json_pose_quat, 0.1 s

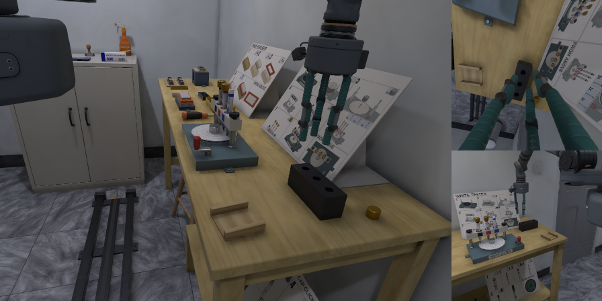R 556 -266 136, 0 1 -100, 94 34 0, 41. Base. Camera -30 -422 348, 76 50 -42, 58 -82 6
{"arm": {"position": [0.556, -0.266, 0.136], "rotation": [0.005, -0.573, -0.820, -0.004], "gripper": 0.041}, "base": [0.000, 0.000, 0.000]}

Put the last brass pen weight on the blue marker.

{"arm": {"position": [0.544, -0.314, 0.118], "rotation": [0.002, -0.573, -0.820, -0.003]}}
